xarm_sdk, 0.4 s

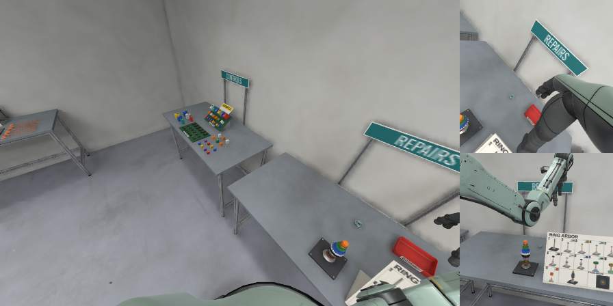R 664 -381 447, 0 0 -100, 100 0 0, 115, tips 19 -13 147, 30 125 149, 8 126 150, -13 48 80. Base. Head 37 41. Camera 100 51 968, 60 46 -65, 61 -79 0
arm.set_servo_cartesian([663.7, -381.0, 447.3, -179.9, 0.0, 90.0])
arm.set_gripper_position(850)
arm.move_thumb(19.4, -13.1, 147.5)
arm.move_index(30.4, 125.0, 149.2)
arm.move_middle(8.0, 125.7, 149.9)
arm.move_ring(-13.2, 48.2, 80.2)
base.move(0.0, 0.0, 0.0)
head.move(37.5, 40.7)

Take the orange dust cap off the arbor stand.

arm.set_servo_cartesian([657.8, -364.8, 431.8, -180.1, 0.0, 88.0])
arm.set_gripper_position(838)
arm.move_thumb(19.4, -9.5, 148.5)
arm.move_index(30.4, 119.0, 150.2)
arm.move_middle(8.0, 122.2, 149.9)
arm.move_ring(-13.0, 48.1, 80.7)
base.move(-0.4, 0.0, 0.0)
